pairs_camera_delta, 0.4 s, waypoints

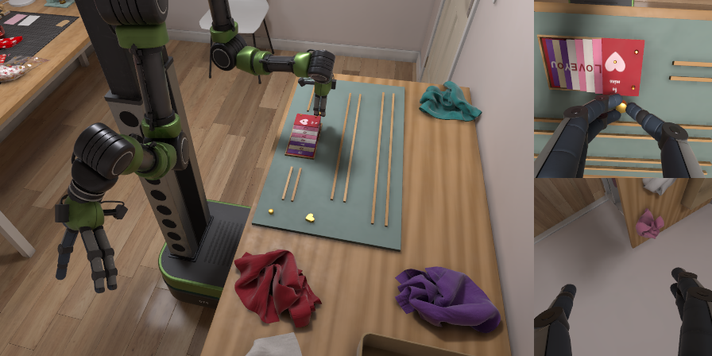R -333 178 705, 1 100 -2, 82 -2 -58, 126, tips 0 -75 146, 12 74 147, -12 74 147. L 193 -240 1397, 3 68 74, 29 -71 64, 5, tips 0 12 145, 12 -9 147, -12 -10 146. Base. Camera 985, -4 -67 -74

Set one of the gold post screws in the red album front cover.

R: position x=+0 y=+0 z=+0 | L: position x=+6 y=-2 z=+23 rotation rx=+0.3 ry=-2.8 rz=-3.5 grip=-5 thumb thumb_x=+0 thumb_y=-9 thumb_z=-3 index index_x=+0 index_y=+8 index_z=-3 middle middle_x=+0 middle_y=+7 middle_z=-3 | base forward=+0 left=+0 turn_left=+0.0
